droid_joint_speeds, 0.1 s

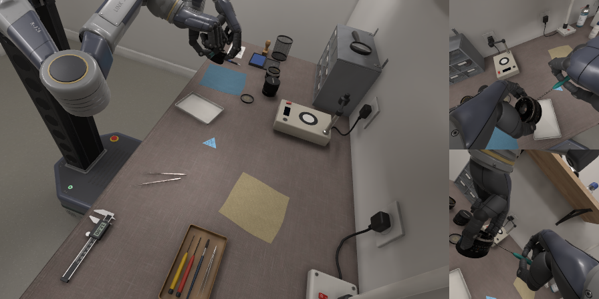R joints 17 79 -75 112 22 -92 62, 515 7 254, 46 -4 -89, 86 27 44, 0, tips 18 35 107, 19 54 109, 7 45 64, -10 43 57, -22 42 52. L joints 35 68 -51 100 62 -101 55, 496 107 220, -23 -36 -91, -97 0 25, 56, tips 16 -13 125, 24 -83 125, 6 -84 125, -10 -43 55, -22 -42 51. Torso joints 540. Camera 685 -605 596, -8 65 -75, 94 30 16

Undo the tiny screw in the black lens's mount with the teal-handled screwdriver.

[-0.02, 0.01, 0.01, -0.02, 0.00, 0.00, 0.00, 1.00, 0.000, 0.000, 0.000, 0.000, 0.000, 0.000, 0.000, 0.000, 0.000, 0.000, 0.000, 0.000, 0.000, 0.000, 0.000, 0.00, 0.00, 0.00, 0.00, 0.00, 0.00, 0.00, 0.58, 0.000, 0.000, 0.000, 0.000, 0.000, 0.000, 0.000, 0.000, 0.000, 0.000, 0.000, 0.000, 0.000, 0.000, 0.000, 0.000]
